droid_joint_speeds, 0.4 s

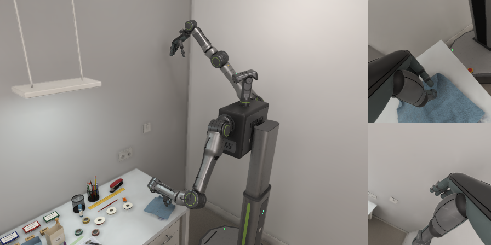R joints 135 17 8 14 -104 14, 708 -64 1770, 1 0 -100, 100 0 1, 114, tips 18 -13 147, 25 124 148, 5 125 149, -15 125 145, -33 123 122. L joints -6 31 94 68 -88 -92, 362 394 784, 0 0 -100, 1 100 0, 0, tips 18 -43 148, 19 -68 149, 7 -52 89, -11 -48 79, -25 -47 71. Torso joints 895. Camera -611 1406 1950, 60 -72 -36, -76 -65 3

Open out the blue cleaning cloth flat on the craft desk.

[0.01, 0.00, -0.01, 0.00, 0.00, 0.00, 0.00, 0.000, 0.000, 0.000, 0.000, 0.000, 0.000, 0.000, 0.000, 0.000, 0.000, 0.000, 0.000, 0.000, 0.000, 0.000, 0.02, -0.06, -0.15, -0.05, 0.05, -0.12, 1.00, 0.000, 0.000, 0.000, 0.000, 0.000, 0.000, 0.000, 0.000, 0.000, 0.000, 0.000, 0.000, 0.000, 0.000, 0.000, 0.000]
